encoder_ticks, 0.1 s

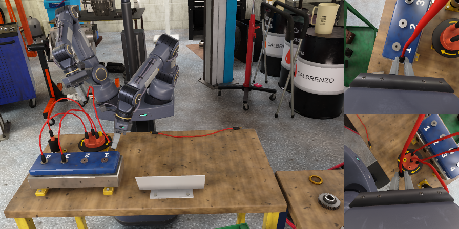R joints 39 -4 43 116 3 56 -61, 373 -174 273, 19 34 -92, 88 -48 1, 13. L joints -13 51 8 70 -10 49 -59, 613 -9 168, 19 -37 -91, -97 -19 -13, 13. Torso joints 535. Base. Camera 1620 276 865, -87 -3 -49, -1 100 -5
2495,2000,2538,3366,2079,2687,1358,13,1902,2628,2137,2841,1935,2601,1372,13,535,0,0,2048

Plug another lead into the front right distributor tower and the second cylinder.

2518,1976,2454,3362,2223,2686,1184,0,1908,2665,2178,2800,1990,2560,1404,0,535,0,0,2048
